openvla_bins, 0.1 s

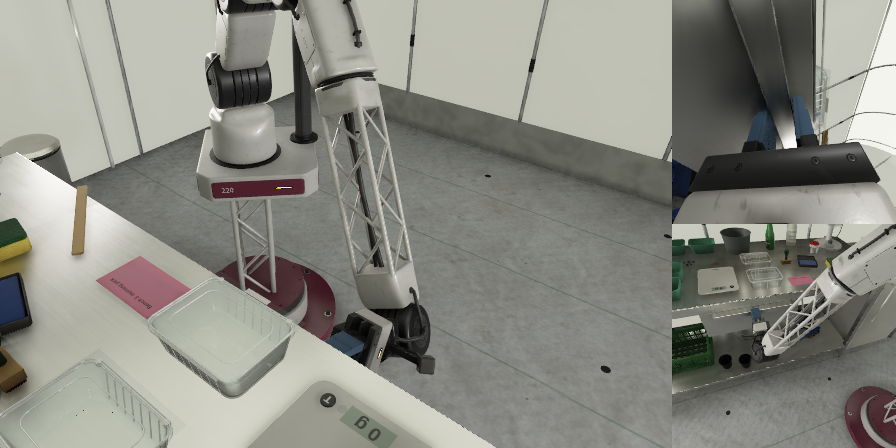R -3 191 735, -56 5 -83, 27 -93 -24, 23. Camera 1412, 1 -82 -57

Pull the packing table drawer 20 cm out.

129 127 129 128 128 128 0
